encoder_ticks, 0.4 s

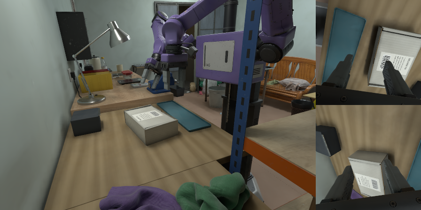R joints 147 36 39 130 -83 -50 10, 481 -120 160, 53 14 -84, -85 1 -53, 60. L joints 151 10 33 104 -10 -67 -30, 471 93 186, 3 0 -100, 100 -1 3, 60. Torso joints 729. Base. Camera 850 636 340, -45 -83 -33, -86 50 -6
3721,2460,2493,3530,1100,1483,2166,60,3770,2165,2427,3233,1931,1282,1710,60,729,0,0,2048

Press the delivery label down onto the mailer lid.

done
